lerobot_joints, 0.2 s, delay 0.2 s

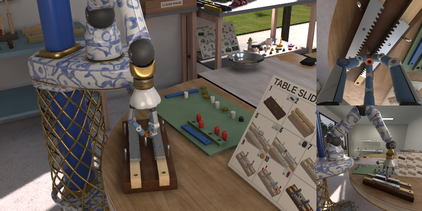R joints 42 43 1 103 0 34 -73, 415 -309 854, 1 0 -100, 85 53 1, 15, tips 0 -15 146, 14 7 146, -15 8 147. Torso joints 569. Base. Camera 937 -1207 1426, -43 80 -42, 89 45 -4
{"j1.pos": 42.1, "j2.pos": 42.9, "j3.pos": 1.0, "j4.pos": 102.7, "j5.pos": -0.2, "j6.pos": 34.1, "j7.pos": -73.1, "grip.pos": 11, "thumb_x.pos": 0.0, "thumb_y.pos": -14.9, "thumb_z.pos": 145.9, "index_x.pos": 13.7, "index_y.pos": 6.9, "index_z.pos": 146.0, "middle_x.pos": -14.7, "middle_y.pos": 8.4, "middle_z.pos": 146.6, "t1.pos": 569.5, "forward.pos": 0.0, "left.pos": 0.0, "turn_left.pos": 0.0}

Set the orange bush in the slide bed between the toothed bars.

{"j1.pos": 42.3, "j2.pos": 43.1, "j3.pos": 0.8, "j4.pos": 102.9, "j5.pos": -0.4, "j6.pos": 33.9, "j7.pos": -73.3, "grip.pos": 1, "thumb_x.pos": 0.0, "thumb_y.pos": -5.8, "thumb_z.pos": 141.2, "index_x.pos": 0.7, "index_y.pos": 0.4, "index_z.pos": 139.6, "middle_x.pos": -0.8, "middle_y.pos": 0.3, "middle_z.pos": 138.5, "t1.pos": 569.5, "forward.pos": 0.0, "left.pos": 0.0, "turn_left.pos": 0.0}
